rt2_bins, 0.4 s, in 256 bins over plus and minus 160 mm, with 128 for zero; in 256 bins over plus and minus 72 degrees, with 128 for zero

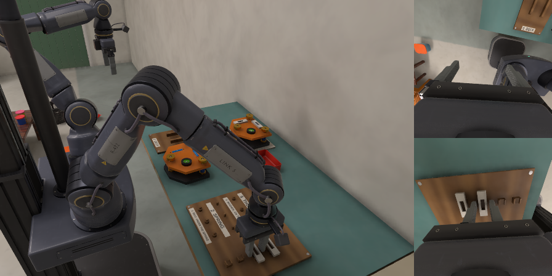R 422 -456 23, 0 0 -100, -100 0 0, 29. L 203 381 276, 0 0 -100, 10 -100 0, 110. Base. Camera 107 -821 663, 35 77 -54, 91 -40 2

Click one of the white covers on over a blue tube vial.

0 128 128 128 128 128 128 233 128 128 128 128 128 128 0 128 128 128
